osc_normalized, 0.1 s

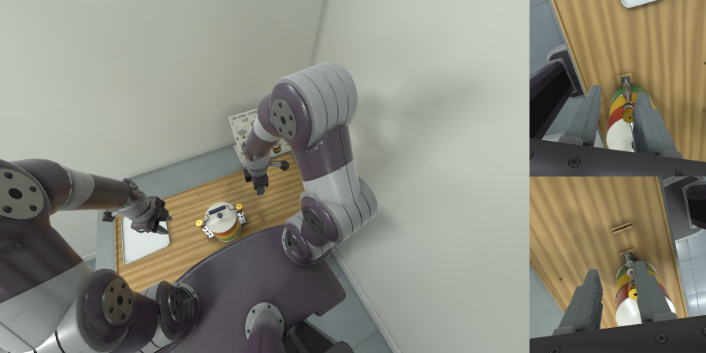R 310 -160 290, 0 0 -100, -98 20 0, 36. L 322 186 289, -1 0 -100, 90 -44 -1, 36. Base. Camera 3 -31 895, 47 -24 -85, -45 -89 0

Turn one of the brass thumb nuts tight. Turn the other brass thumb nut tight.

done
